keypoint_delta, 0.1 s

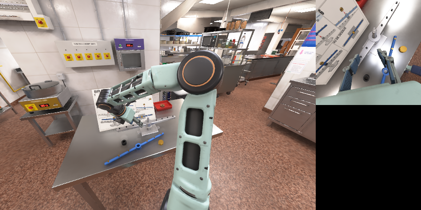R -138 435 506, 23 85 48, 91 -2 -40, 66. Base. Camera 551, 0 51 86, 100 0 0

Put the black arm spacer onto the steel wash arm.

R489498479473501493482502520
